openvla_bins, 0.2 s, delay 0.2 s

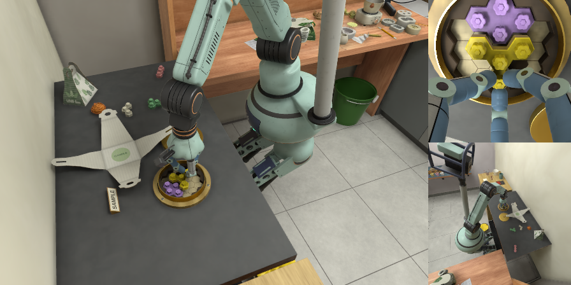R -75 76 851, -2 69 72, -38 -68 63, 10, tips 0 -13 146, 11 6 146, -11 7 146. Base. Camera 706, 0 -70 -71

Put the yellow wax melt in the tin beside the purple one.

128 130 130 128 128 128 0 128 128 128 128 128 128 128 128 128 128 128 128
